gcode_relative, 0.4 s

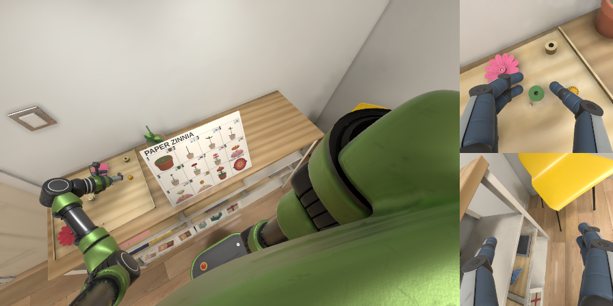R 201 -598 801, 37 -68 -63, -92 -20 -33, 126, tips 0 -75 146, 12 74 147, -12 74 147. L 657 281 917, 65 -15 -74, -42 -88 -20, 42, tips 0 30 146, 12 -29 147, -12 -29 146. Base. Camera 93 -33 1660, 46 -26 -85, -48 -88 0

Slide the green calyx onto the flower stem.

T2 G91 G1 X-0.8 Y1.4 Z-2.9 A0.0 B0.2 C2.6 S33.2
T2 M100 (thumb) 0.0 -6.6 -1.9
T2 M100 (index) 0.0 4.8 -0.9
T2 M100 (middle) 0.0 4.1 -0.9
